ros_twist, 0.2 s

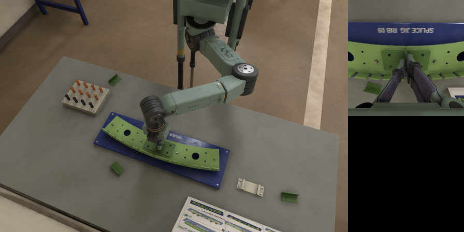R 751 2 925, 3 1 -100, 0 100 1, 3. Base. Camera 1084 221 1823, -45 -20 -87, -36 93 -3

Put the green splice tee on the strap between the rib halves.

twist: {linear: {x: -0.003, y: 0.002, z: -0.009}, angular: {x: 0.00, y: 0.00, z: 0.00}}
gripper: {position: 0.000}
cmd_vel: {linear: {x: 0.000, y: 0.000}, angular: {z: 0.00}}
